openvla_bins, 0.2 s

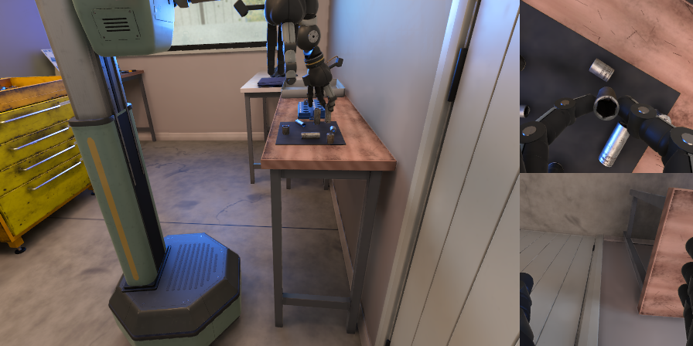R 52 -211 569, 4 89 44, -5 -44 90, 126, tips 0 -75 145, 23 74 147, 0 74 147, -23 74 147. L 233 -230 945, 38 77 51, 31 41 -86, 14, tips 0 17 144, 23 -85 142, 0 -15 146, -23 -86 142. Base. Camera 1128, -5 -90 -44

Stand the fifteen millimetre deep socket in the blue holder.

128 128 128 128 128 128 255 128 128 128 128 128 128 128 128 128 128 128 128 131 103 151 128 125 128 0 128 128 128 128 128 128 128 128 128 128 128 128 128 128 128
